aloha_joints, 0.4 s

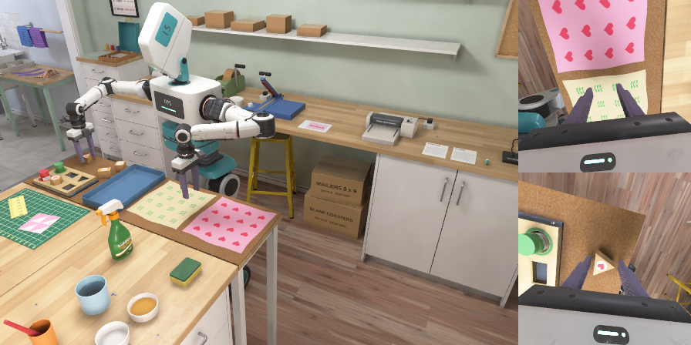R joints 69 79 -74 110 -95 87 -76, 392 -408 913, 0 0 -100, -96 -28 0, 65. L joints 123 79 -121 128 -84 88 148, 338 336 975, 0 0 -100, 98 18 0, 57. Torso joints 386. Base. Camera 1173 1419 1837, -66 -56 -50, -64 76 -2
[2.155, 1.372, -2.115, 2.229, -1.464, 1.532, 2.575, 0.45, 1.207, 1.381, -1.290, 1.917, -1.657, 1.524, -1.328, 0.50, 0.386, 0.000, 0.000, 0.000]

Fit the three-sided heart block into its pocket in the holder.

[2.155, 1.372, -2.115, 2.229, -1.464, 1.532, 2.575, 0.45, 1.207, 1.381, -1.290, 1.917, -1.657, 1.524, -1.328, 0.22, 0.386, 0.000, 0.000, 0.000]
